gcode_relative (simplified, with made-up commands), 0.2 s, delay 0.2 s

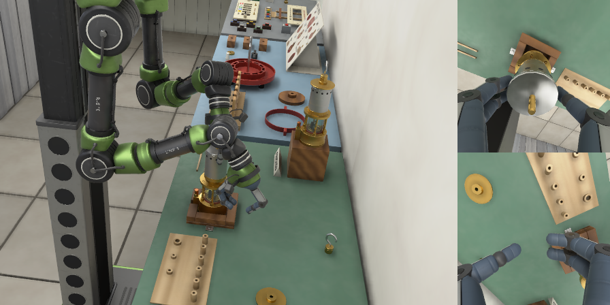R 422 -236 1021, 0 0 -100, -93 37 0, 34, tips 0 -26 130, 12 25 130, -12 25 131. L 334 -52 1078, 0 0 -100, 33 -95 0, 60, tips 0 38 145, 12 -39 147, -12 -39 147. Base. Camera 420 -1333 1901, -3 84 -54, 99 9 8

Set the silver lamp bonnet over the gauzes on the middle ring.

T1 G91 G1 X0.0 Y0.0 Z0.0 A0.0 B0.0 C0.0 S32.9
T2 G91 G1 X-0.3 Y0.0 Z-2.0 A0.0 B0.0 C0.0 S44.7
